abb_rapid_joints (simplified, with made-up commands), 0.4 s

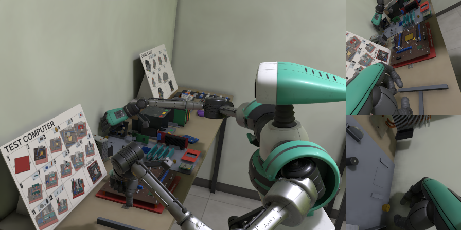R joints 82 58 -72 58 90 -33 -64, 723 -492 875, 47 -43 -77, 71 70 5, 12, tips 15 28 125, 15 65 125, 6 44 74, -10 40 66, -22 39 60. L joints 70 48 -37 93 96 -93 -42, 527 194 966, -1 0 -100, -17 98 0, 10, tips 17 -29 106, 17 -65 107, 6 -43 74, -10 -40 66, -21 -39 60. Torso joints 188. Base. Camera 435 1057 1565, -1 -94 -35, -99 -3 10
T_ROB_R: MoveAbsJ [82.5,58.1,-71.6,58.4,90.1,-33.2,-64.0], v10, fine, tool0;
T_ROB_R: g_MoveTo 12.1;
T_ROB_R: Set_thumb [15.4,27.5,124.5];
T_ROB_R: Set_index [15.5,65.3,125.1];
T_ROB_R: Set_middle [5.7,44.0,74.4];
T_ROB_R: Set_ring [-9.7,40.5,65.9];
T_ROB_R: Set_little [-21.6,39.3,60.0];
T_ROB_L: MoveAbsJ [70.4,47.5,-36.8,93.2,96.1,-92.5,-41.6], v10, fine, tool0;
T_ROB_L: g_MoveTo 10.4;
T_ROB_L: Set_thumb [17.4,-29.0,106.3];
T_ROB_L: Set_index [17.5,-65.3,107.4];
T_ROB_L: Set_middle [6.2,-43.4,74.3];
T_ROB_L: Set_ring [-9.8,-40.2,66.2];
T_ROB_L: Set_little [-21.4,-38.8,60.0];
Set_torso [188.2];
Set_base [0.0,0.0,0.0];

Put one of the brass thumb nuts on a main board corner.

T_ROB_R: MoveAbsJ [81.6,57.8,-70.8,57.6,91.0,-33.0,-65.5], v20, fine, tool0;
T_ROB_R: g_MoveTo 12.3;
T_ROB_R: Set_thumb [15.3,27.7,124.5];
T_ROB_R: Set_index [15.2,65.8,125.2];
T_ROB_R: Set_middle [5.5,43.9,74.4];
T_ROB_R: Set_ring [-9.7,40.4,65.7];
T_ROB_R: Set_little [-21.5,39.3,60.2];
T_ROB_L: Set_thumb [17.4,-28.9,106.4];
T_ROB_L: Set_index [17.0,-65.4,107.4];
T_ROB_L: Set_middle [6.2,-43.2,74.2];
T_ROB_L: Set_ring [-9.8,-40.2,66.4];
T_ROB_L: Set_little [-21.2,-38.9,60.1];
Set_base [0.0,0.1,0.0];
